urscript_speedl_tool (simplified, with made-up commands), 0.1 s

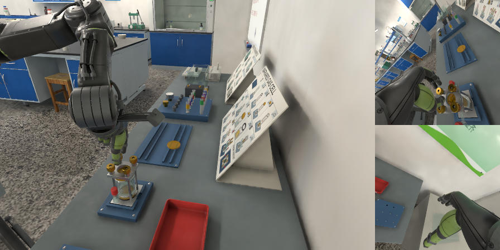R -298 44 41, 0 100 0, 90 0 -44, 96, tips 15 -12 123, 21 106 124, 4 106 125, -13 107 122, -28 104 102. L -171 331 447, -12 99 7, 11 9 -99, 27, tips 15 -26 124, 24 -69 125, 6 -68 125, -10 -41 61, -22 -40 55. Base. Camera 467, 1 48 88, 100 -1 0

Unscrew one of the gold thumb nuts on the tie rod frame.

right: speedl(in_tool([0.000, 0.000, 0.000, 0.00, 0.00, 0.00]), a=5)
right: rq_move(0)
right: set_thumb([0.000, 0.000, 0.000])
right: set_index([0.000, 0.000, 0.000])
right: set_middle([0.000, 0.000, 0.000])
right: set_ring([0.000, 0.000, 0.000])
right: set_little([0.000, 0.000, 0.000])
left: speedl(in_tool([-0.003, -0.008, -0.013, 0.14, 0.10, 1.22]), a=5)
left: rq_move(188)
left: set_thumb([0.000, 0.000, 0.000])
left: set_index([0.000, 0.000, 0.000])
left: set_middle([0.000, 0.000, 0.000])
left: set_ring([0.000, 0.000, 0.000])
left: set_little([0.000, 0.000, 0.000])
set_base([0.000, 0.000, 0.00])
